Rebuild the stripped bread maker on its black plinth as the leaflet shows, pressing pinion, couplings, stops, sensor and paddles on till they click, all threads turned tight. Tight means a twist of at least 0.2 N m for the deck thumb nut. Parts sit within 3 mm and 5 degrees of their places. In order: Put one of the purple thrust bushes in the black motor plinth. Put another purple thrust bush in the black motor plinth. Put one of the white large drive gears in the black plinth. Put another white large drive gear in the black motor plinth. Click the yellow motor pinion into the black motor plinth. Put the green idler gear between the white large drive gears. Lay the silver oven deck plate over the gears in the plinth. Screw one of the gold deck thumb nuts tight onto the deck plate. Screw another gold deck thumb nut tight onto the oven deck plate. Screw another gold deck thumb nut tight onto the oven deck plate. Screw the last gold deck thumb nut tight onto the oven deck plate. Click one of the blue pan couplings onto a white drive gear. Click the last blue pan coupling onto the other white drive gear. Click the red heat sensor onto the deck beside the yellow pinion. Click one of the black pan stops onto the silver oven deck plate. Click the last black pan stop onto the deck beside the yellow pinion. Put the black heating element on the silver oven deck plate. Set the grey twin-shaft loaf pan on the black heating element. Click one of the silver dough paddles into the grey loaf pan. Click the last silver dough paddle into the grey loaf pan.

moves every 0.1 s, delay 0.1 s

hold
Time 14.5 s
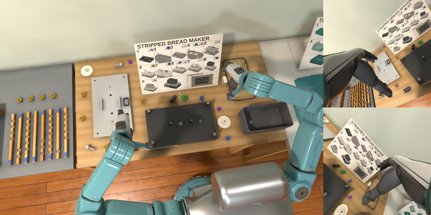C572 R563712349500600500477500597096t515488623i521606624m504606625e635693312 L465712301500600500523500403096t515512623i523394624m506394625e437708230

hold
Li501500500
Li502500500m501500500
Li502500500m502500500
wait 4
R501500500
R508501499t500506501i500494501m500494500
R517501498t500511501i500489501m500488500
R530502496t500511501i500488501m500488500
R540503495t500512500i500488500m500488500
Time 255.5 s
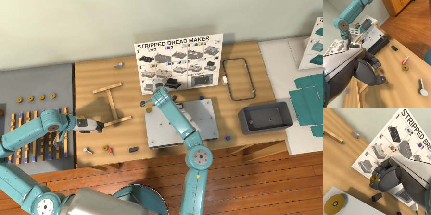C572 R498770363500600500493500600018t515530624i524563625m506563625e536724274 L419760311500600500402500480034t516478625i524429626m506429625e334723272

R555491503t501512497i499493498e526498491
R555491498500498500500e529498489
R554490490500498500500e534498486
R552490484500498500500m500495498e538498481
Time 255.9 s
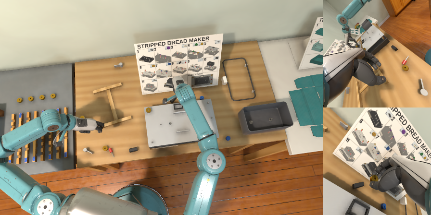C572 R521766363500600500491500600017t515530624i525563625m506563625e549723269 L419759311500600500402500480034t516478625i524429626m506429625e334723272

R552490480500498500500e538498478
R551491479e535498476
R549491480499498500500
R544492481499498500500
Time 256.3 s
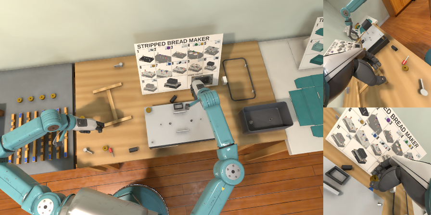C572 R543762354500600500488500599017t515530624i525563625m506562625e563722259 L419759311500600500402500480034t516478625i524429626m506429625e334722272

R532498486
R519503491
R508504497
R503502499
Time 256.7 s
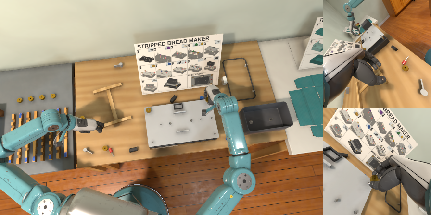C572 R555762349500600500487500599017t515530624i525563625m506562625e568723255 L419759311500600500402500480034t516478625i524429626m506429625e334722272

hold
R500500500
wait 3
R500500500
R500502499
R500504499
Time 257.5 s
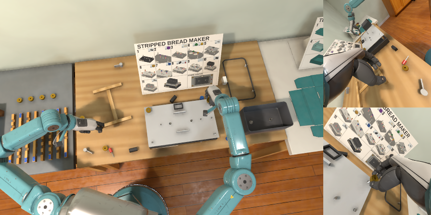C572 R555762349500600499487501599017t515530624i525563625m506562625e568723255 L419759311500600500402500480034t516478625i524429626m506429625e334722272

R501505499
R500504500
R500504500
R499505500
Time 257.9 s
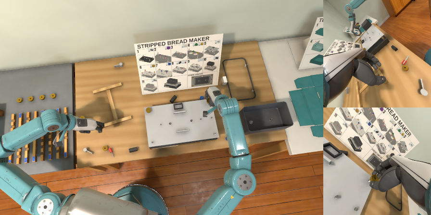C572 R555764349500600499487501599017t515530624i525563625m506562625e569724255 L419759311500600500402500480034t516478625i524429626m506429625e334722272

R500505500
R500505500
R500505500
R500505500
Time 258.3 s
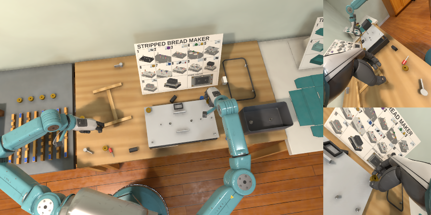C572 R555766349500600499487501599017t515530624i525563625m506562625e569725254 L419759311500600500402500480034t516478625i524429626m506429625e334722272

R500505500
R500504500t503511497i498492498
hold
R500500499500499500500
